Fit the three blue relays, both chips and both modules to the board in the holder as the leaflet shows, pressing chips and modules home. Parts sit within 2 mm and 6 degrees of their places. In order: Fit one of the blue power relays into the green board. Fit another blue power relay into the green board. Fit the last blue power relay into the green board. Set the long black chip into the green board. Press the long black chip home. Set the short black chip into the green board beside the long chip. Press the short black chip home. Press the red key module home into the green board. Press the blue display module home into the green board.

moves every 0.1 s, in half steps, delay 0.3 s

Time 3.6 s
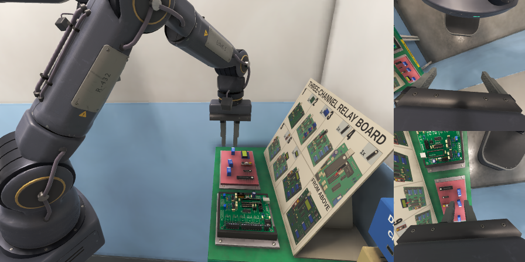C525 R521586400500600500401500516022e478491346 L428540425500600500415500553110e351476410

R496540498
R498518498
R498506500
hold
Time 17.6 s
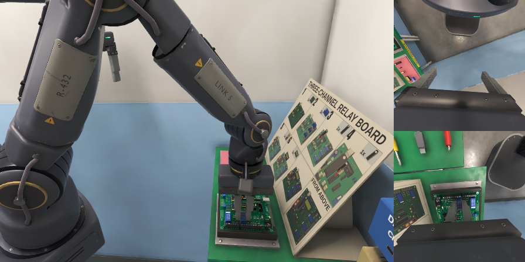C525 R522606349501600500401501511012e475489326 L428540425500600500415500553110e351477410

R498502498
R496502498
hold
R498500500
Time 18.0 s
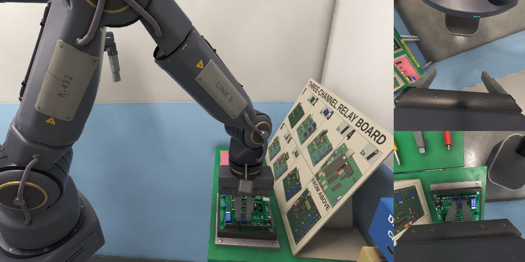C525 R522607349500600500401501511012e476489326 L428540425500600500415500553110e351477410

hold
hold
R498498500500500500507
hold
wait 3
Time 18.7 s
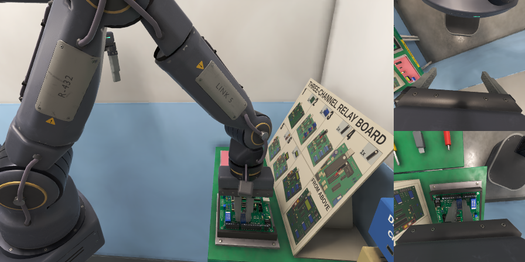C525 R522607349500600500401500511012e476489327 L428540425500600500415500553110e351477410

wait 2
R498486498
R498474502500500500503
R498462514
R499460534500502500500
R503468564
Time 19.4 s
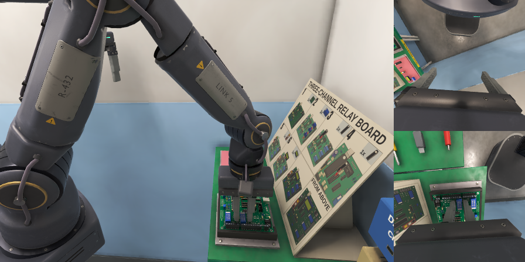C525 R522607349500600500401500511019e475489326 L428540425500600500415500553110e351477410

R504486588
R506496604500502500500
R506498614
R506498614500502500500
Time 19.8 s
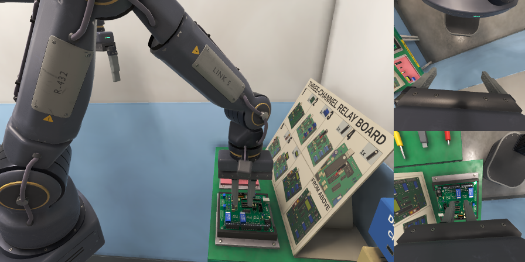C525 R522600354500600500401500512022e473487328 L428540425500600500415500553110e351477410

R506498612502502500500
R508498612502504500500
R508498614
R506498612500502498500
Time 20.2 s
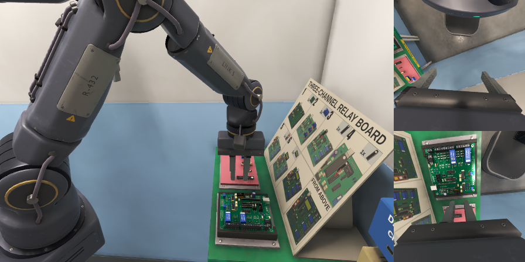C525 R524599379500600499401500513022e479491338 L428540425500600500415500553110e351477410

R506498614500502498500
R506498610e519548570
R506502608502502500500
R506510594
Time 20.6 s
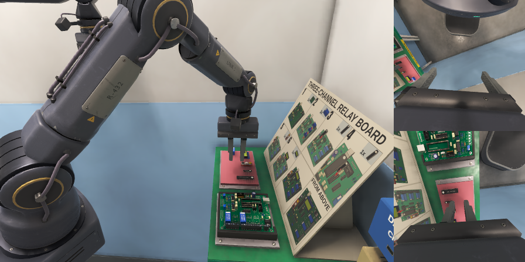C525 R526599403500600500401500515022e484498352 L428540425500600500415500553110e351477410

R505520574500502500500
R501530542
R500532518
R500522502502500498500
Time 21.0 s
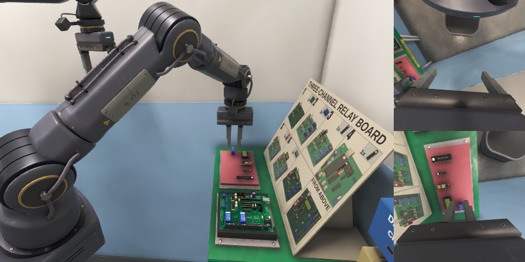C525 R528600425500600500401500516022e487509366 L428540425500600500415500553110e351476410

hold
hold
hold
R498504502
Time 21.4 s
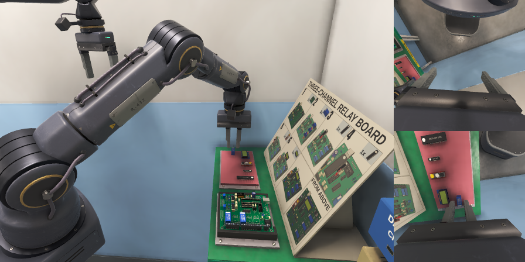C525 R528606431500600500401500517022e488515372 L428540425500600500415500553110e351476410

R498512502500498500500
R498514502
R498512500
R498506498
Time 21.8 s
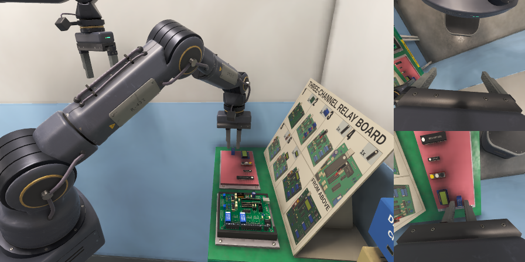C525 R528607431500600500401500517022e488515372 L428540425500600500415500553110e351476410

R498504498
hold
R498498500500500500488
hold
